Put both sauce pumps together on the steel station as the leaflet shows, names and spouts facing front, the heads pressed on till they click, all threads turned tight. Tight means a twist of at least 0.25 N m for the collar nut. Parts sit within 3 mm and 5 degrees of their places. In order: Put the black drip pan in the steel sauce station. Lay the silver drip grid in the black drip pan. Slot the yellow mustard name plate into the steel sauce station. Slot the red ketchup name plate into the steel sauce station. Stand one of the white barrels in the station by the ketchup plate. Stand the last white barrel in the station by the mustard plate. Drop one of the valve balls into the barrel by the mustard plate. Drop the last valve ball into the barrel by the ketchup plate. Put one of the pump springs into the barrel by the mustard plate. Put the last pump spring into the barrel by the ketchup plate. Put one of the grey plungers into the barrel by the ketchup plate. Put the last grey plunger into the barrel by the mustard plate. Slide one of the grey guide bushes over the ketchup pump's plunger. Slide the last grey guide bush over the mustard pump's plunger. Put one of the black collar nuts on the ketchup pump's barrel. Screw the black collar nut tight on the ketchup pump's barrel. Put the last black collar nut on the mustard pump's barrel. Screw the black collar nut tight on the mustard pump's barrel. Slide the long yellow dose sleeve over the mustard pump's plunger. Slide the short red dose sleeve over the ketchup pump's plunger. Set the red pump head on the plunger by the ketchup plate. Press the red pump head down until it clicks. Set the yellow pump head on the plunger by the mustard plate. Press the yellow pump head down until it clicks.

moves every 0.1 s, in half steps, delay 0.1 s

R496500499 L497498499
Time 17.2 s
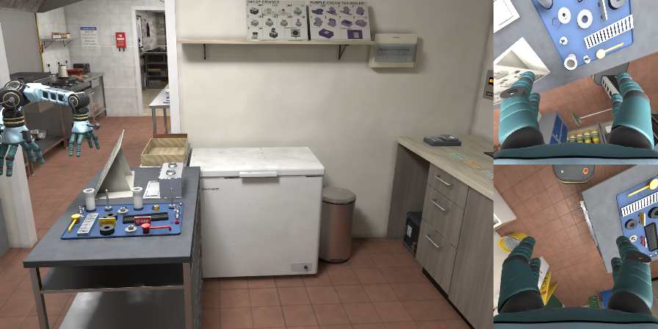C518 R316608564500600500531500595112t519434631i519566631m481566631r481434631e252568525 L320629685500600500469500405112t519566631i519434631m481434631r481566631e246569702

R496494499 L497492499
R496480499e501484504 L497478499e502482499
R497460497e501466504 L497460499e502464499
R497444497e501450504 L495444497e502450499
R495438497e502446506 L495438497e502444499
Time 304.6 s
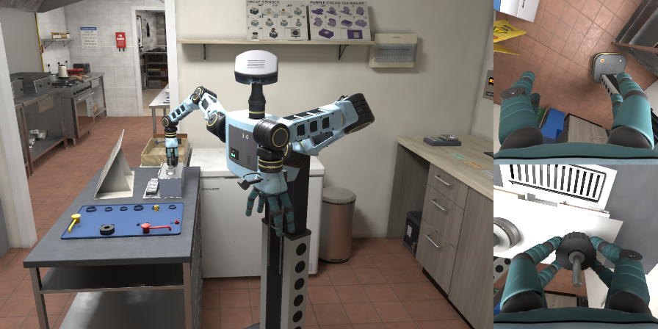C518 R400670775500600500480500598036t519474630i519527631m481527631r481474630e450578732 L515615483500600500445500583112t519566631i519434631m481434631r481566631e575556530

R503504503500644500500i503456475m503456475r503542477
R503504501501644502500i503456475m503456475r503542477e503500501
R503504501501642502500i503456475m503456475r503542477
R504504501501642502500i503456475m503456475r503542477e505500503
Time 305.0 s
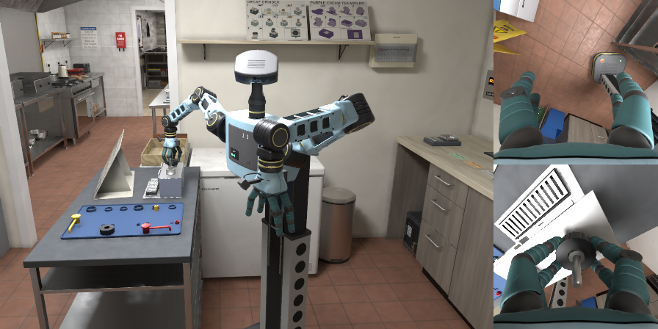C518 R400670775500600500556500583036t519474630i519527631m481527631r481474630e450578732 L515615483500600500444500583112t519566631i519434631m481434631r481566631e575556530

R504504501500642500500i503456475m503456475r503542477
R504504501500644500500i503456475m503456475r503543477
R503504501500644500500i503456475m503456475r503543477
R503504501500620500500i503456475m503456475r503543477
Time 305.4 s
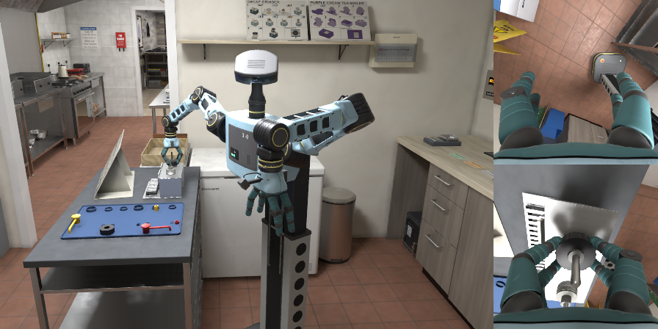C518 R400670775500600500598500518036t519474630i519527631m481527630r481473630e450578732 L515615483500600500445500583112t519566631i519434631m481434631r481566631e575556530

R503504501500576500500i503456475m503456475r503543477
R504504501500536500500i503456475m503456475r503543477
Ri503456475m503456475r503543477
Ri503456475m503456475r503543477
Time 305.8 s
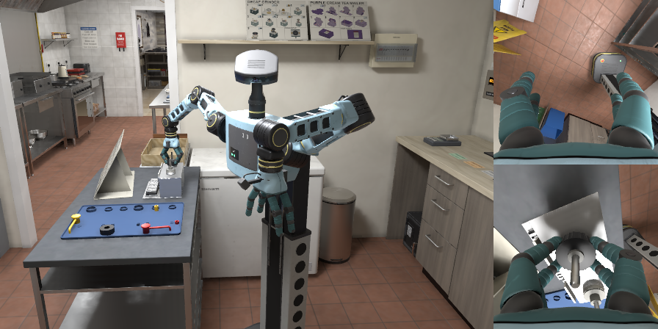C518 R400670775500600500597500475036t519474630i519527631m481527630r481473630e448577731 L515615483500600500445500583112t519566631i519434631m481434631r481566631e575556530

Ri503456475m503456475r503543477
Rt499521493i502465484m502465484r502534485
Rt499507499i501487497m501487497r501512497
R503504501500498500500t500499500i500501500m500501500r500499500
R503504501500492500500t500497500i500503500m500503500r500497500
R503504501500482500500t500496500i500505500m500505500r500496500
R503504501500446500500t499493500i500508500m500508500r500494500
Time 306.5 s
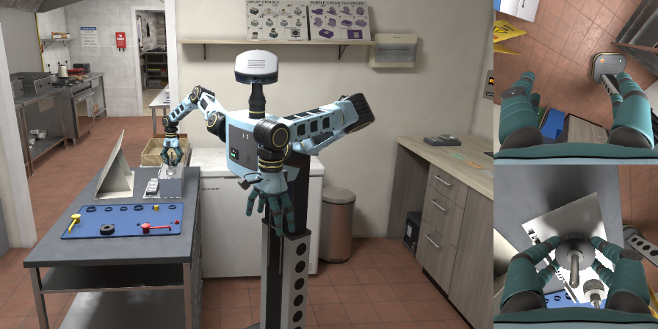C518 R400671775500600500597500476041t520471631i519529631m481529631r481470631e448577731 L515615483500600500445500583112t519566631i519434631m481434631r481566631e575556530

R503500501500408500500t499493500m500508500r500494500
R502498499500378500500t499496500i500504500m500504500
R502498499502366499500r500498500
R502498499502362499500
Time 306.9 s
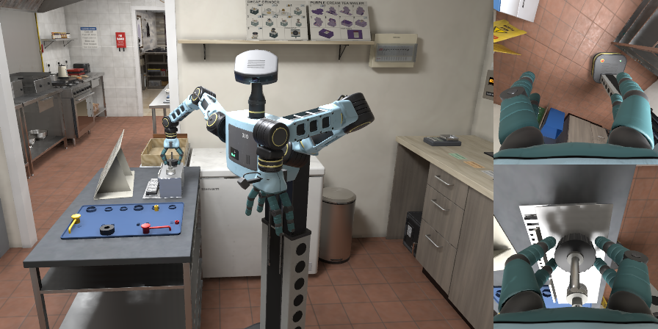C518 R400671776500600500599500517055t519464631i519535631m481536631r481464631e450578732 L515615483500600500445500583112t519566631i519434631m481434631r481566631e575556530

R502498499500362500500r500501500
R502500499500360500500
R502500499500360500500
R502500499500360500500
